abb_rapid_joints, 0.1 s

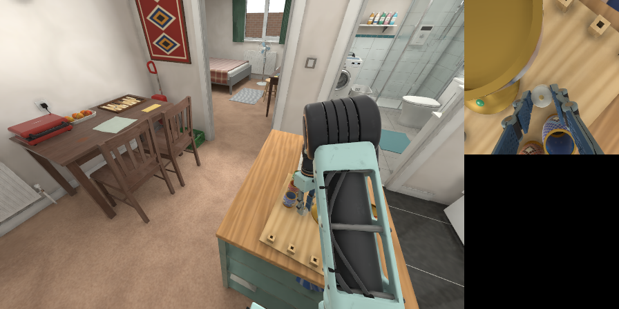R joints -29 44 -24 96 11 53 134, 507 64 876, -14 -16 -98, -76 65 0, 34. Torso joints 361. Base. Camera -2 171 1509, 71 33 -63, 42 -91 0
MoveAbsJ [-29.2,43.9,-23.8,95.8,10.6,53.0,133.9], vmax, fine, tool0;
g_MoveTo 33.7;
Set_torso [361.2];
Set_base [0.0,0.0,0.0];

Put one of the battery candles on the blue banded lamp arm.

MoveAbsJ [-30.6,40.0,-25.3,92.5,9.3,60.4,135.0], vmax, fine, tool0;
g_MoveTo 0.0;
Set_base [-0.1,-0.1,0.0];
